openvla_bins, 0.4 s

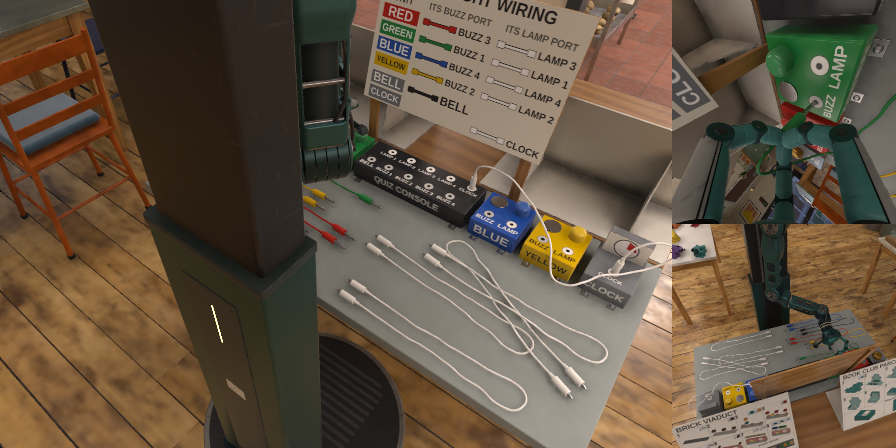R -4 -262 1218, 8 -1 100, -91 40 8, 0, tips 0 -10 137, 5 3 134, -9 5 137. Base. Camera 781, 1 -71 -70

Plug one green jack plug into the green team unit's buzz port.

127 136 129 128 128 128 0 128 128 128 128 128 128 128 128 128 128 128 128
